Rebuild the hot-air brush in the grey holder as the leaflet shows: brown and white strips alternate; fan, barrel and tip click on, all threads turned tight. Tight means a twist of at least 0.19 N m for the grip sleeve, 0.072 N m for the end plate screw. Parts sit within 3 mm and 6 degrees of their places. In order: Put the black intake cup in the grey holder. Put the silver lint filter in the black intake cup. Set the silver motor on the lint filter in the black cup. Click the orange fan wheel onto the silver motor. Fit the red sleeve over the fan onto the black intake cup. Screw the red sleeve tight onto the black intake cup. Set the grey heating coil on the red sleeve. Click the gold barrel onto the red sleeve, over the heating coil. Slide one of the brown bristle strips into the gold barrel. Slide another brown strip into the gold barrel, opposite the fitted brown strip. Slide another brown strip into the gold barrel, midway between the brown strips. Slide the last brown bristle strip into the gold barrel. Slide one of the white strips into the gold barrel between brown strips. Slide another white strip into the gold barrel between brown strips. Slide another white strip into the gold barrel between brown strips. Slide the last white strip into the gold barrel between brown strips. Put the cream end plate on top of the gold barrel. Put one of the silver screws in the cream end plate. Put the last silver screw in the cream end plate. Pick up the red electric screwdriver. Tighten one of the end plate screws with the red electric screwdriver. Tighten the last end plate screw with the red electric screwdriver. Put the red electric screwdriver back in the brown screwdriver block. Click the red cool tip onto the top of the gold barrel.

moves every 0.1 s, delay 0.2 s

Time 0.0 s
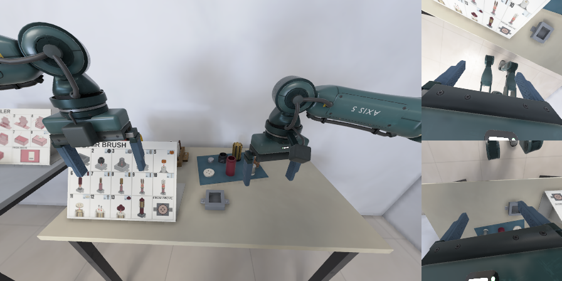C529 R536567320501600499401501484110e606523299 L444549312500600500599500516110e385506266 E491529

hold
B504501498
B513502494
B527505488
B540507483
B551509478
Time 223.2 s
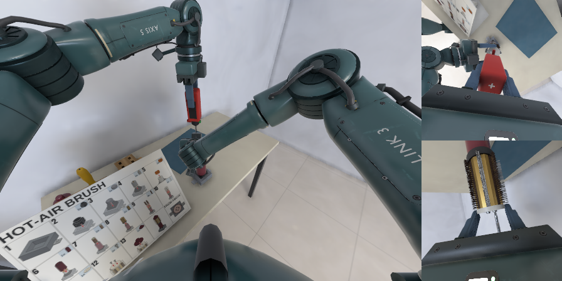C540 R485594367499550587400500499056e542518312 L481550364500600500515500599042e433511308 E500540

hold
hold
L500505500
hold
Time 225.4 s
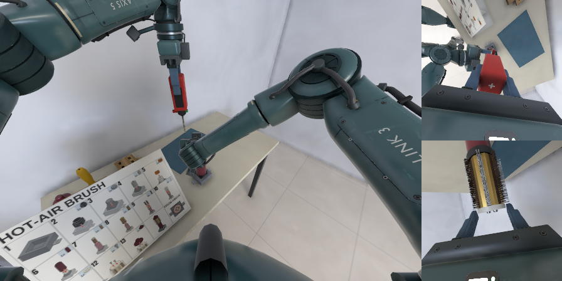C540 R485594367499550587400500498068e543518311 L468539362500600500488500599042e424506304 E500540

L446511484499472500500e454504478
R500497499 L448515483499473500500e457506476
R500485499 L451517482500473500500e459509474
R502472499499500500500 L451519481500473500500e461512473
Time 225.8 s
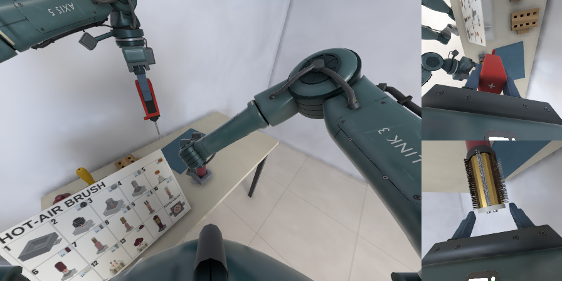C540 R485594367499550587400500498075e543518311 L445542356500600500449500586042e403507296 E500540

R513467496495500500500 L451520481500473500500e463514471
R527469492491500500500 L451521481500473500500e466515470
R540476488488500500500 L452520480500474500500e470515470
R548483485486500500500 L452520480500474500500
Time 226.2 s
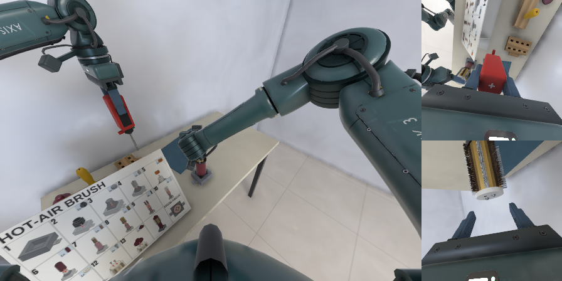C540 R487585366499552585400500499075e547510310 L424550348500600500420500560042e387512284 E500540

R552487484485500500500 L453521477500474500500
R553488484484500500500 L455522475499474500500
R554488484484500500500 L457522472500474500500
R553487484484500500500 L459523470500475500500
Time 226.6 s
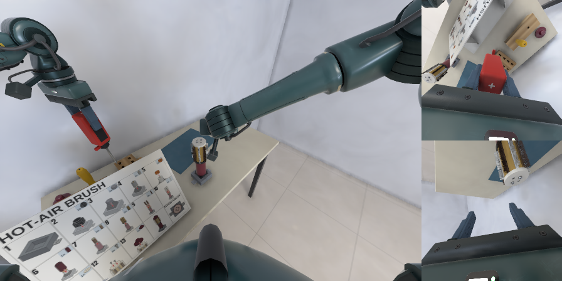C540 R506577361499567574400500498075e568500304 L404560338500600500403500525042e374520270 E500540

R553487484484500500500e553504473 L459524469500475500500
R553488484484500499500e551510473 L459525472499475500500
R554488484484500499500e545510471 L457527479500474500500
R554487483484501500500e538508470 L456529487500473500500
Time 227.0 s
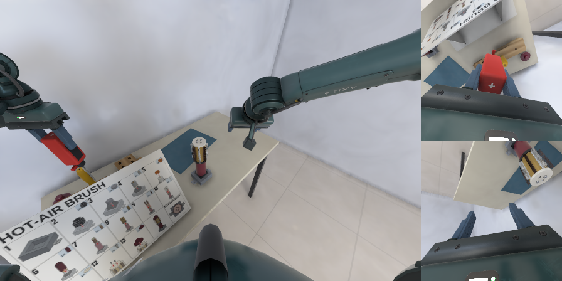C540 R528571354499582557400500498075e592497293 L386570326501600501401501488042e367529254 E500540

R554487483484501500500 L454531495500472500500
R554487483484500499500 L456530503500473500500
R554487484484500499500e526519479 L461527506500477500500
R554486483484500499500 L469521506500482501500
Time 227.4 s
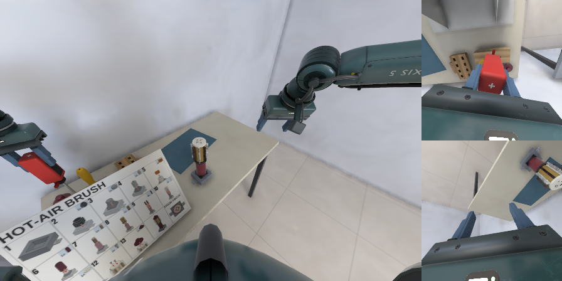C540 R547566348499592540400499499075e609501281 L370581319501600500411501455042e364536244 E500540

R554487482484500499500 L483511504500489501500
R553486483485501499500 L495503502
R547488485486501499500
R537491488489500499500
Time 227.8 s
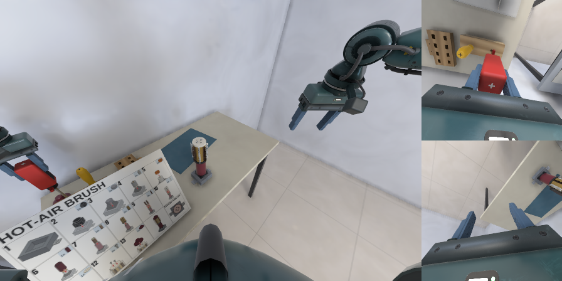C540 R572559340499599516400500498075e619508272 L354592320500600500430500429042e364536246 E500540

R522495493493500499500
hold
hold
hold
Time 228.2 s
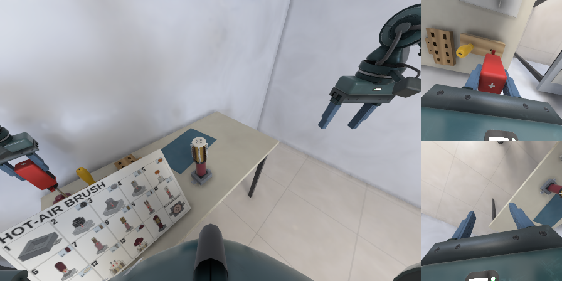C540 R586555336500600502400500498075e621510269 L354593321500600500430500429042e364536246 E500540

hold
hold
R501500500
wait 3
L502500497
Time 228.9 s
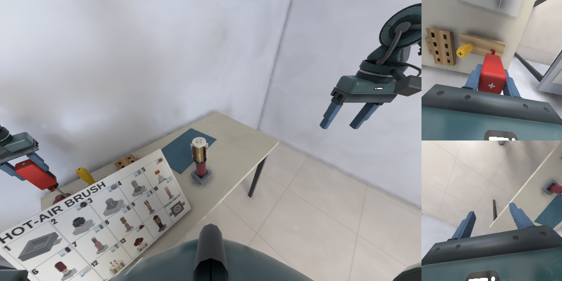C540 R587555336501600500400501498075e621510269 L354592321500600500430500429042e364536246 E500540

L503501496
L503503497
L501505499
L500506499
L500506499
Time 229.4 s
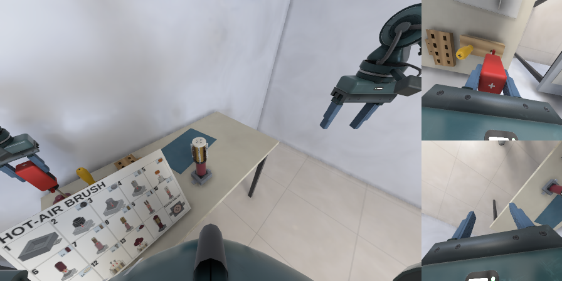C540 R587555336501600500400501498075e621510269 L355593320500600500430500429042e364536245 E500540

hold
hold
hold
hold
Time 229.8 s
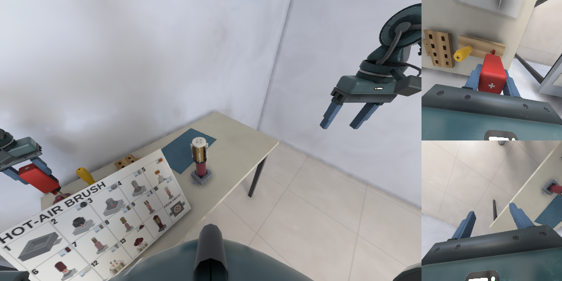C540 R587555336501600500400501498075e621510269 L355596319500600500430500429042e364537245 E500540

L500509500
L500519500
L500525500
L501524500
L501523499
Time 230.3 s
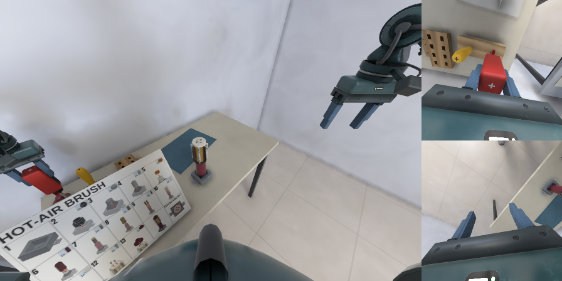C540 R587555336501600500400501498075e621510269 L355600320500600500430500429042e364537245 E500540

L501520499500500499513
L501512499
hold
L500500500
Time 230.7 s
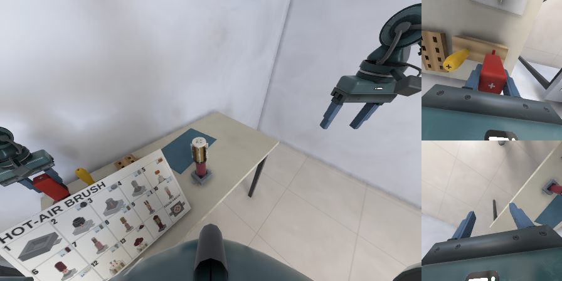C540 R587555336501600500400501498075e621510269 L355610320500600501430500429044e364538246 E500540

L500498500
L500488500
L499475500
L499466500
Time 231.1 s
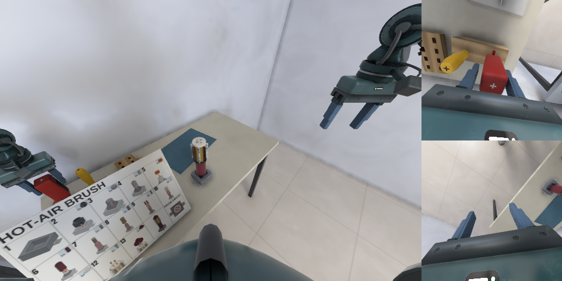C540 R587555336501600500400501498075e621510269 L355611320500600501430501429055e364538247 E500540

L500462500499498500489
L500455500498488499500
L500451499497476497500
L496457498496466494500e502490507
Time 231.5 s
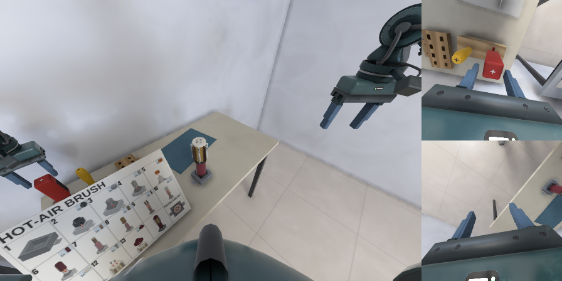C540 R587555336501600500400500498075e621510269 L355598320501600500430501428053e364537245 E500540

L492471497496461493500e502492506
L484498496497460492500e501498501
L477524495498461492500e499505498
L473539495500461492500e499507496
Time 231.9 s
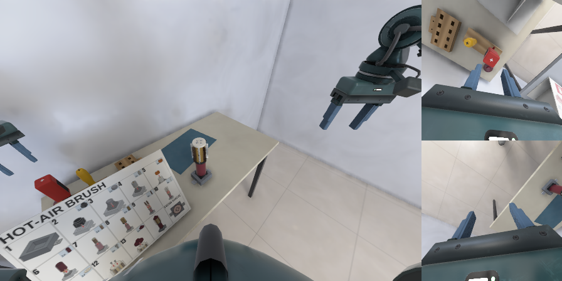C540 R587556336500600500400500498075e621510269 L354581319508600498468501405044e364534247 E500540

L473544495501463492500e499506496
L472545495502463492500
L472545496503463493500
L473546498504463494500
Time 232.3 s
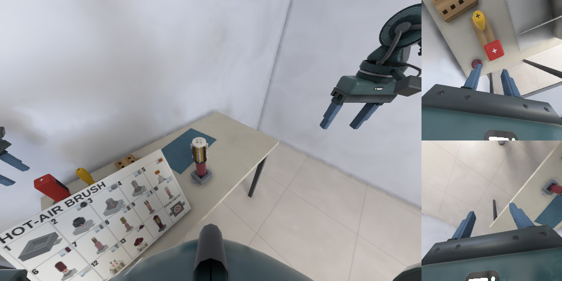C540 R587555336501600500400501498075e621510269 L345591317519598504517500402044e364536246 E500540

L475546502505462494500
L480548509505461494500
L486548517506461495500
L492548525507461497500
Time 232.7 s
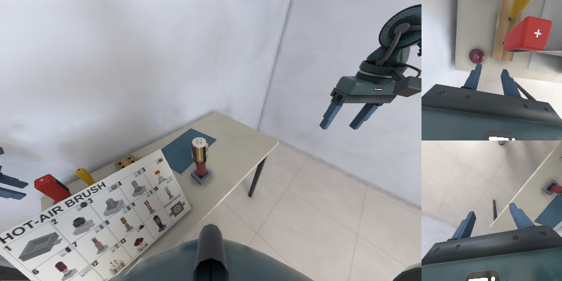C540 R587556336500600500400500498075e621510269 L332613316522595522571500430044e364539247 E500540

L497545529507463498500
L501538528506468498500
L501530522505475499500
L501517513503486500500
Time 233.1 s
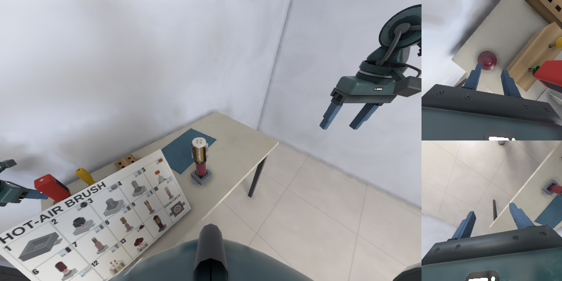C540 R587556336500600500400500498075e621510269 L327630323511592538596500472044e366545255 E500540

R500500500
hold
hold
L498509499500500500500
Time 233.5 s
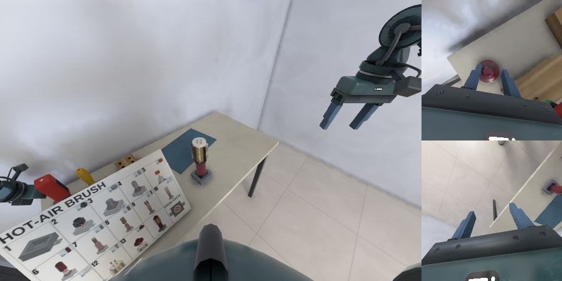C540 R587556336500600500400500498075e621510269 L327641331499589545600500502044e368548260 E500540

L495518499
L496523499
L499521500
L500513500
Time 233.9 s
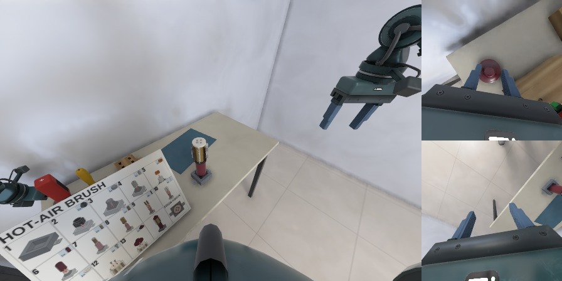C540 R587556336500600500400500498075e621510269 L326643330499589545600500502044e369552262 E500540

hold
L500500500
L500500500500500500460
L500500500500500500460
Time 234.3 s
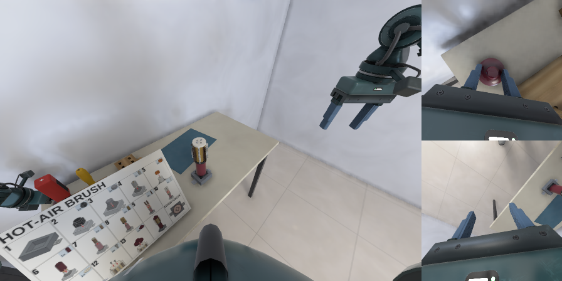C540 R587556336500600500400500498075e621510269 L326650330499589545600500501044e372557264 E500540

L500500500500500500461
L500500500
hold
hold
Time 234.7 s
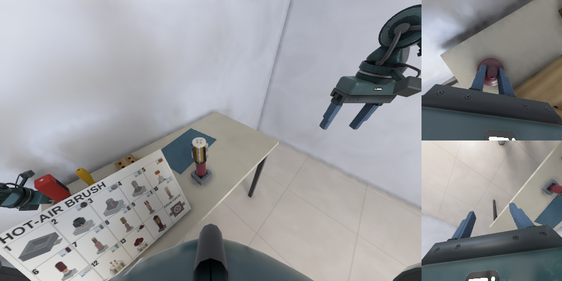C540 R587556336500600500400500498075e621510269 L326650330499589545600500501025e372557264 E500540

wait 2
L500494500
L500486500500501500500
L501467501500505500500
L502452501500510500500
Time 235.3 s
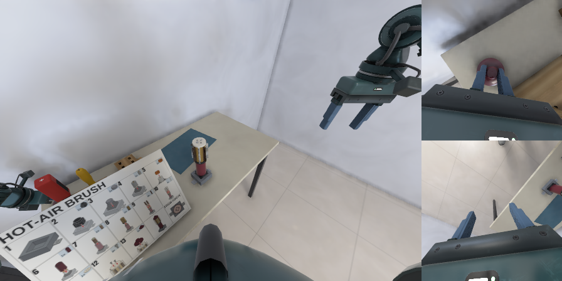C540 R587556336501600500400501498075e621510269 L326649330499589545600500501024e371556264 E500540

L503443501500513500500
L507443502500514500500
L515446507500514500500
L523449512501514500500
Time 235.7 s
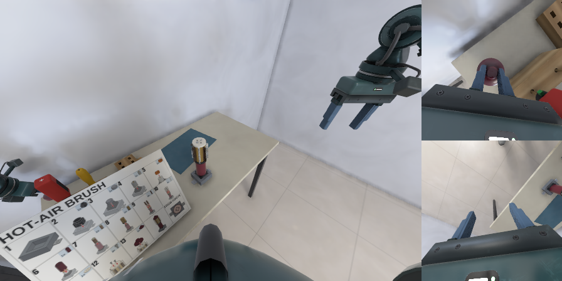C540 R587556336501600500400501498075e621510269 L326631331504589545599500490026e367545257 E500540

L532455517501513500500
L539462520500512500500
L543467521500511500500
L545469521500511500500
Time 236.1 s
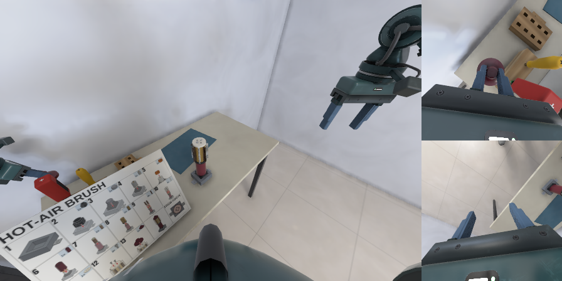C540 R587556336501600500400501498075e621510269 L333613334512589544596500473024e365539249 E500540

L548472520500512500500
L551477518500513500500
L553483516500513499500e504492513
L555488513500513499500e504491514
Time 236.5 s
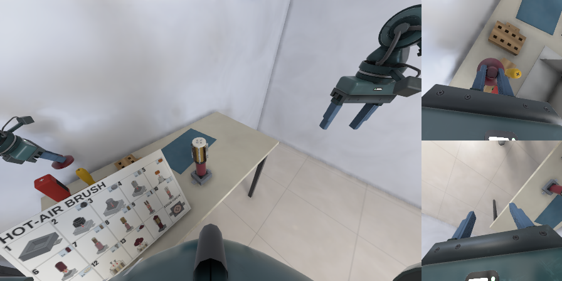C540 R587556336501600500400501498075e621510269 L354598344520589541589501455024e365536251 E500540

L557490512500513500500
L557492510500513500500
L558493510500513499500
L557494510500513499500
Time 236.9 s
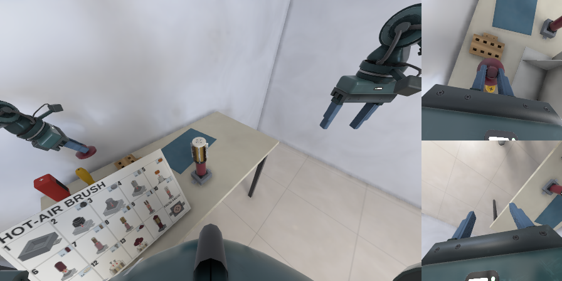C540 R587555336501600500400501498075e621510269 L377591351527589536579500439024e367533256 E500540

L557494511500513500500
L556493511500513500500e513490527
L556493510500513500500e516489530
L556493510500513500500e518490530
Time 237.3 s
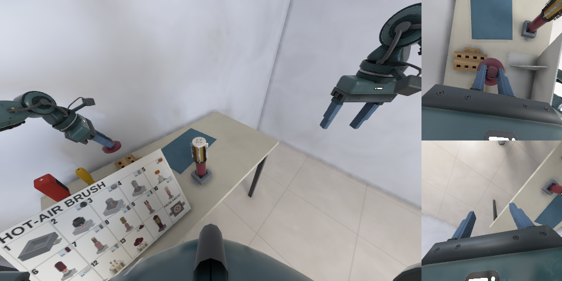C540 R587555336501600500400501498075e621510269 L401588356534589530567500425024e370530266 E500540

L557493510500513500500e521491531
L556493510500513499500
L556493510500513499500
L556493510500513500500
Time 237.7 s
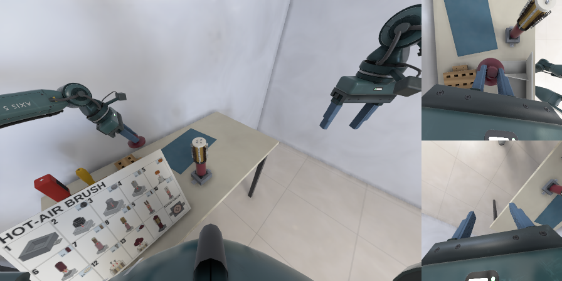C540 R587556336501600500400501498075e621510269 L425586361538589523551500414024e377526278 E500540

L556493511500513500500
L556493511500513500500
L555493510500513500500
L555494510501513500500
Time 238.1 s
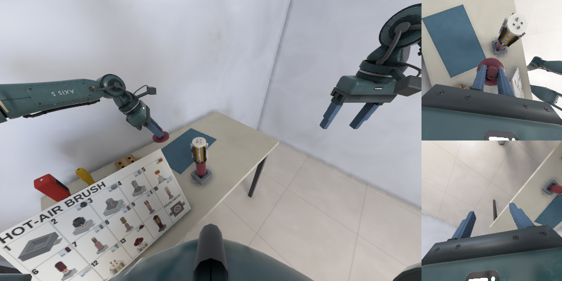C540 R587555336501600500400501498075e621510269 L449583366542589515534500406024e390524292 E500540

L555499510501513499500
L554505510500514499500
L547511508500512500500
L536513506500510500500
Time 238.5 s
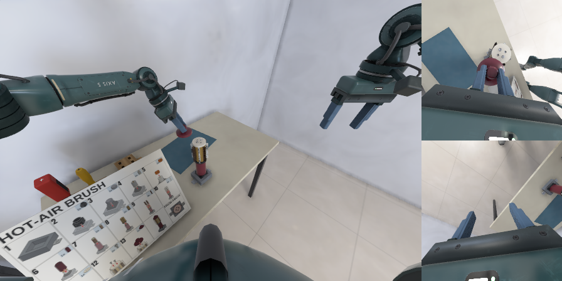C540 R587555336501600500400501498075e621510269 L472580371545589507515500401024e407525304 E500540

R500500500 L520509503
hold
hold
hold
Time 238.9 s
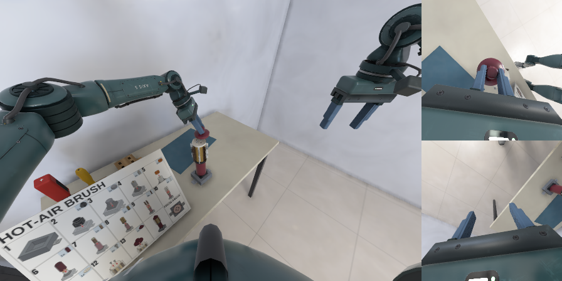C540 R587555336501600500400501498075e621510269 L488585373545589499500499400024e422529311 E500540

hold
hold
L494500493500500494500
L489501486500500488500
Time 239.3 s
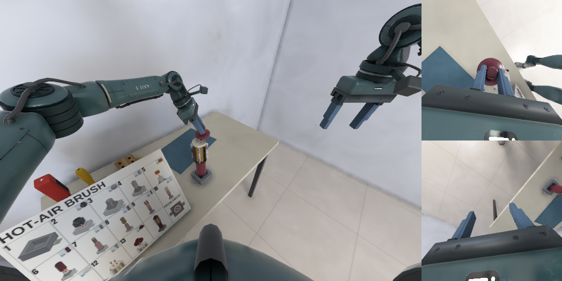C540 R588555336500600500400500498075e621510269 L488585373545589500501500400024e422529311 E500540

L486502483500500485500
L487502484500500486500
L493504490
L498507496500500497500
